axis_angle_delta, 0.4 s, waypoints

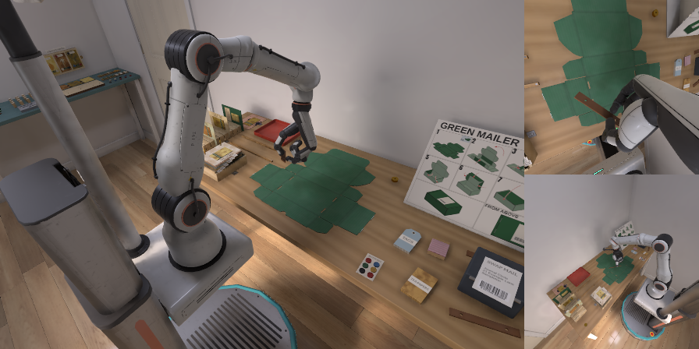R 492 18 147, -56 44 -70, 34 -65 -68, 5, tips 24 47 155, 25 82 157, 9 64 89, -14 61 80, -31 59 72. Base. Camera -173 -557 749, 55 58 -60, 67 -74 -10

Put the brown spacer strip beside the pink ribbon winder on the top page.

position: -2.7 14.5 -0.3; rotation: -0.82 -0.09 -0.56 22.0; gripper: 0.0; thumb: 0.1 1.3 -0.6; index: 0.2 -1.2 -0.6; middle: 0.0 0.0 0.0; ring: 0.0 0.0 0.0; little: 0.1 0.0 0.0
